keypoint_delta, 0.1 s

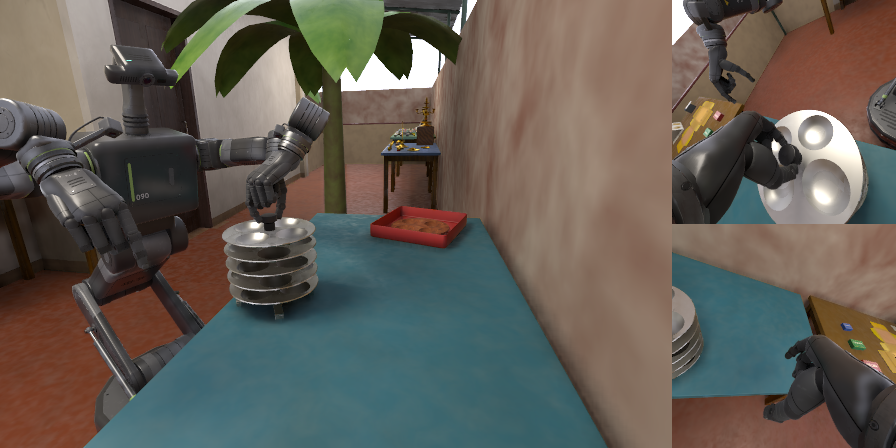R -325 195 507, 13 98 17, 80 0 -61, 56, tips 15 -1 124, 15 95 125, 6 44 74, -10 40 66, -22 39 59. L -152 205 737, -1 100 -1, 80 1 61, 19, tips 16 -23 124, 15 -68 125, 6 -45 63, -10 -42 56, -22 -42 51. Base. Camera 407, -1 30 96, 100 3 0

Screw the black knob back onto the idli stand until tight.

R500500501504499497497499502t500500500i500499500m500500500r500500500l500500499 L499501500497500498504500504t499500500i500498500m500501500r499500500l500500501
